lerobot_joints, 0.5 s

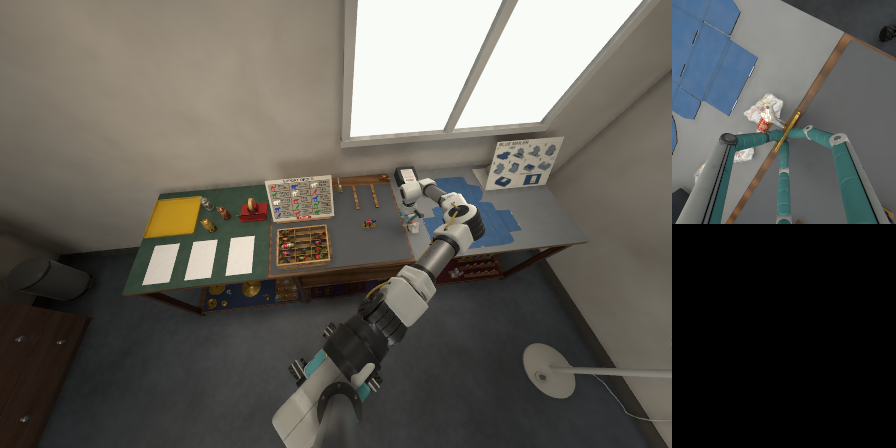R joints 20 99 -61 66 -76 56 96, 248 -806 71, -12 -18 -98, 58 78 -22, 7, tips 0 -7 200, 10 6 200, -10 6 200. Torso joints 390. Base. Head -44 58. Camera 40 -62 1141, 38 -36 -85, -69 -72 0
{"j1.pos": 20.1, "j2.pos": 99.2, "j3.pos": -61.4, "j4.pos": 65.9, "j5.pos": -76.1, "j6.pos": 56.5, "j7.pos": 95.7, "grip.pos": 4, "thumb_x.pos": 0.0, "thumb_y.pos": -7.0, "thumb_z.pos": 199.6, "index_x.pos": 9.8, "index_y.pos": 5.7, "index_z.pos": 200.0, "middle_x.pos": -9.7, "middle_y.pos": 5.7, "middle_z.pos": 199.6, "t1.pos": 390.3, "forward.pos": 0.0, "left.pos": 0.0, "turn_left.pos": 0.0, "pan.pos": -43.8, "tilt.pos": 58.0}

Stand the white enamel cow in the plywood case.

{"j1.pos": 24.4, "j2.pos": 102.2, "j3.pos": -62.3, "j4.pos": 68.0, "j5.pos": -76.7, "j6.pos": 60.2, "j7.pos": 95.6, "grip.pos": 4, "thumb_x.pos": 0.0, "thumb_y.pos": 8.0, "thumb_z.pos": 194.2, "index_x.pos": 9.8, "index_y.pos": -4.8, "index_z.pos": 198.2, "middle_x.pos": -9.6, "middle_y.pos": -4.6, "middle_z.pos": 197.8, "t1.pos": 390.9, "forward.pos": 0.0, "left.pos": 0.1, "turn_left.pos": 0.0, "pan.pos": -43.7, "tilt.pos": 58.1}
